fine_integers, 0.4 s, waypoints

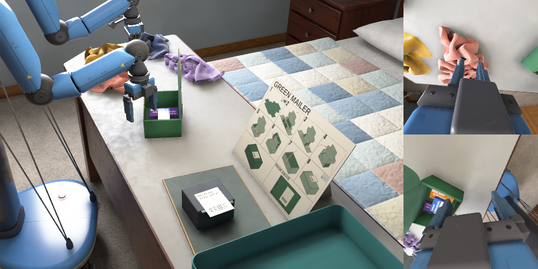R 472 -125 148, 0 0 -100, -76 -65 0, 94. L 447 380 147, 0 0 -100, 26 -97 0, 30. Base. Camera 507 -1539 1022, 10 82 -57, 99 -12 1
47215,-12474,14829,28504,-13139,59,9381,44693,37986,14725,31111,4044,-44,3022,0,0,0

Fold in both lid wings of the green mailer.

49103,-13665,14379,28505,-13140,57,5381,50115,32675,15799,28584,-4580,3137,3021,6,30,-9
